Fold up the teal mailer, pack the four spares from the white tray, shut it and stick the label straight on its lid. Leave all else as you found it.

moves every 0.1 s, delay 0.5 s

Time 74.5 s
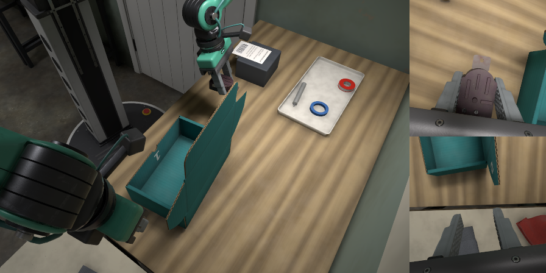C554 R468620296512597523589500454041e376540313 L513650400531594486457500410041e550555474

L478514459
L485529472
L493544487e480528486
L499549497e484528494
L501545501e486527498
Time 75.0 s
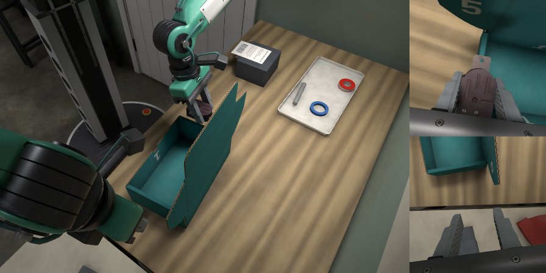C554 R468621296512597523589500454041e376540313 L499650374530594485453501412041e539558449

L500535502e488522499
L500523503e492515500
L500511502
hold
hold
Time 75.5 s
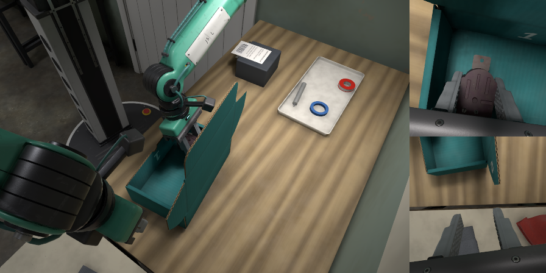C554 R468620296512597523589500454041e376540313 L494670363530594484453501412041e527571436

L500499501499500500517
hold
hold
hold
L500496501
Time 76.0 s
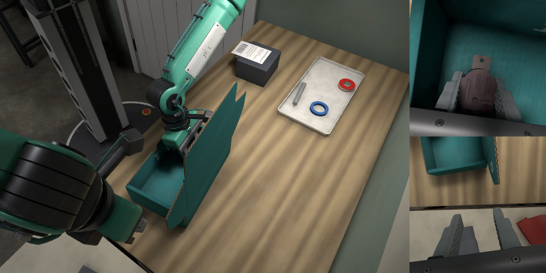C554 R468620296512597523589500454041e376540313 L494679363530594484453501412041e523578436

L500478502
L501458502e513476501
L501448503e516468502
L503447506e516469505
L509457519e520474515
L516469532501499500500e525480527
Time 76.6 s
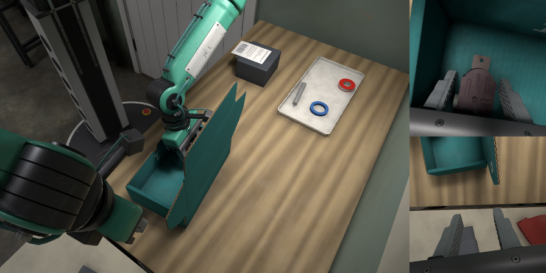C554 R468620296512597523589500454041e376540313 L494678363530594484453500412058e523578436

L520482540500495501500e525487533
L520491541499490502500e522493535
L518497539499486503500e518499534
L517500537500484504500e515502533
L518501536500482505500e514503535
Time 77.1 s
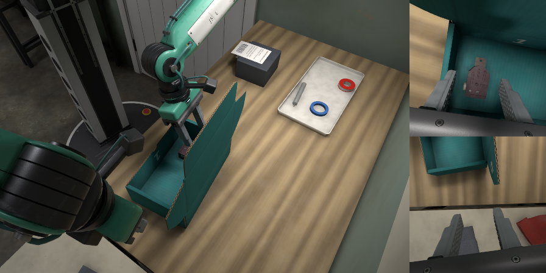C554 R468620296512597523589500454041e376540313 L495654367530594484453500412058e533563440

L519501534499482504500e512502534
L521503533499482504500e511501535
L523503532499482504500
L526503529499482504500
L527504526499483504500
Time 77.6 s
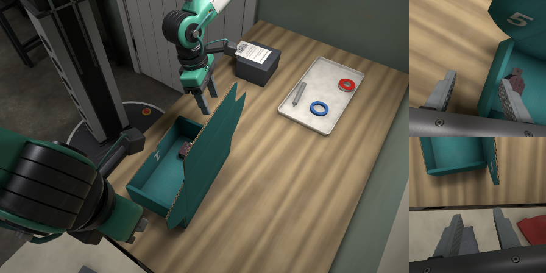C554 R468620296512597523589500454041e376540313 L505649388529595488471497404058e544559459

L529505522499483504500e505498530
L531505519499482504500e504497528
L533504515498482504500e502498524
L534505513499483504500e501500520
L535506510499482504500e501499516
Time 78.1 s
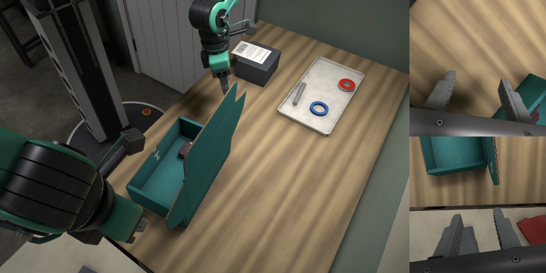C554 R468620296512597523589500454041e376540313 L517651405524597495505494400058e550560480

L535506509499482504500
L535505507498483504500
L536506506498483504503
L535506505499482504500
L535505504499482504500
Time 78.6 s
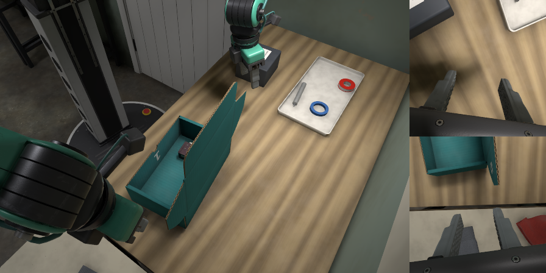C554 R468620296512597523589500454041e376540313 L535654415517599499538493408058e551559495

L536506504499482504500
L536506504499483504500e499504495
L536506503498483504500e499505493
L533505503498484503500e499505492
L519503502499490502500
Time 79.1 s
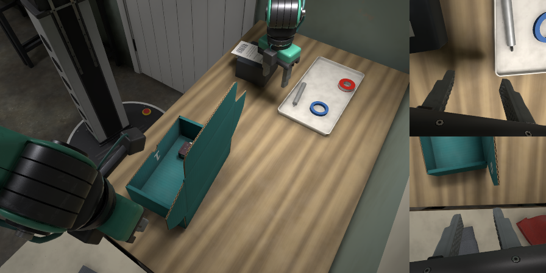C554 R468620296512597523589500454041e376540313 L554658418508600501567495426061e551560501

hold
hold
L499498501500500499500
hold
L500501501500500500465
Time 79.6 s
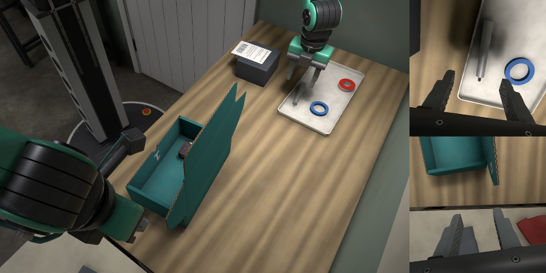C554 R468620296512597522589500454041e376540313 L574661420500600500587500451061e551562500

L503510506500502500500
L506520510500503500500
L506526509500503500500
L503527506500503499500
L501522503500502499500
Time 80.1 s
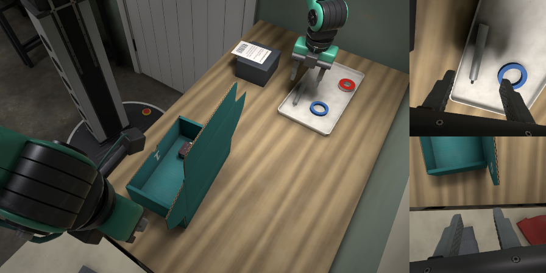C554 R468620296512597523589500454041e376540313 L576662421500600500589500454061e550563500

L500515502
L499512501
L499511501
L499507500
hold
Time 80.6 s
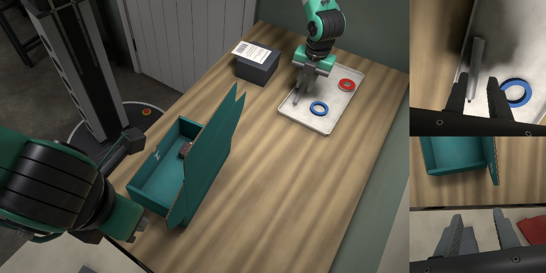C554 R468620296512597523589500454041e376540313 L578672424500600500587500450026e549568498

hold
L499498501500500500483
hold
hold
hold
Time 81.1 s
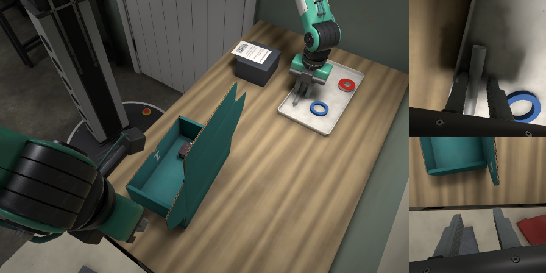C554 R468620296512597523589500454041e376540313 L579679424500600500586500450026e548572496

L499496501
L499482501e504490501
L499466500500500500490e506481507
L500458500e506479510
L499461501
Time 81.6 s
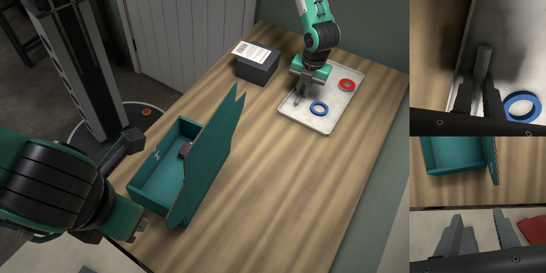C554 R468620296512597523589500454041e376540313 L578680424500600500586500450014e548572496

L499475501
hold
hold
hold
hold
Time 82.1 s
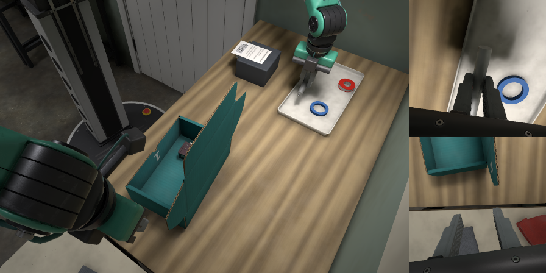C554 R468620296512597523589500454041e376540313 L579666424500600500586500450014e550565500

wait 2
L480487498500506500500
L461476495500512500500
L451475494500516499500
L449481494500518500500e502490500
L448487493500519501500
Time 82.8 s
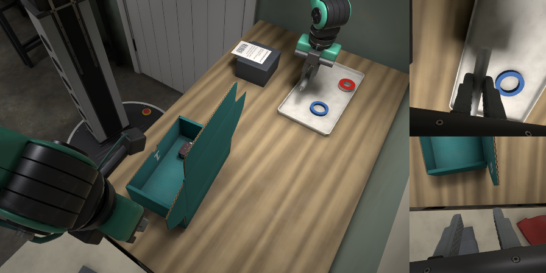C554 R468620296512597523589500454041e376540313 L579662424500600500586500450014e550563502

L448492492500519501500
L447496493500519500500
L447498492500519500500
L449498487500519500500e500504475
L451498481500519500500e499505467
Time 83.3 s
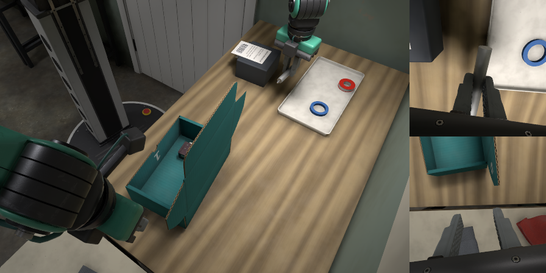C554 R468620296512597523589500454041e376540313 L560653422501600500573499432014e551558506

L455497474500519500500e497507461
L457498470500519501500e495507456
L460498466500519501500e493506453
L463498464500519500500e490506451
L466497461500519500500e487505450
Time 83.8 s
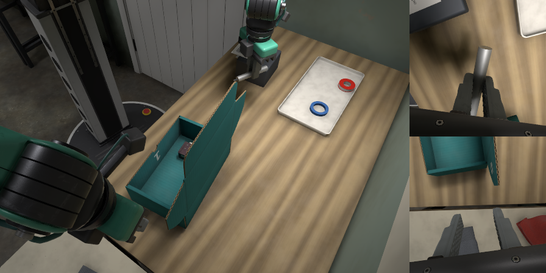C554 R468620296512597523589500454041e376540313 L532651416500600500544500410014e551559499

L468497459499519500500e484504450
L470497457499519500500
L472498457499519500500
L473498457499519500500
L473498456500519500500e473503454
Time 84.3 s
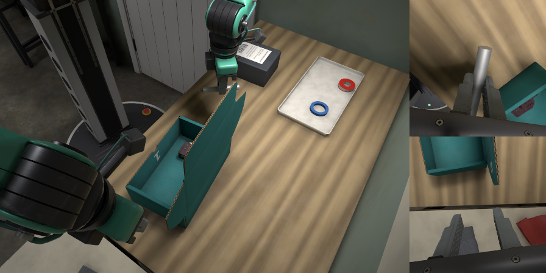C554 R468620296512597523589500454041e376540313 L510651398500600500509500400014e549562476

L474498455500517500500e470501454
L474499454499515500500e468502457
L474501454499509500500e465506461
L474503454499503500500e460509461
L474507455e455511462
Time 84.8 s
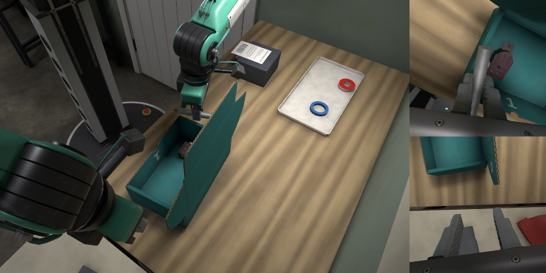C554 R468620296512597523589500454041e376540313 L494650374500600500473500404014e538564450

L476514458e452514466
L482529470e455521476
L491543484e462528487
L498549496e469530494
L501546501e473527498
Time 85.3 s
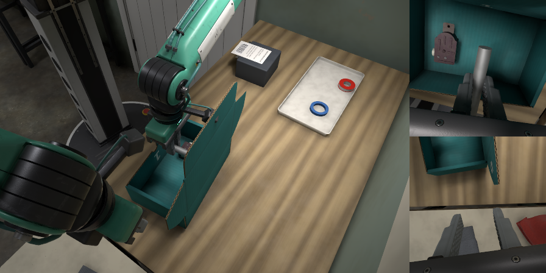C554 R468620296512597523589500454041e376540313 L480651348500600501453501412014e520566427

L501537502
L500524502
L500511503
L500506504
L499505504
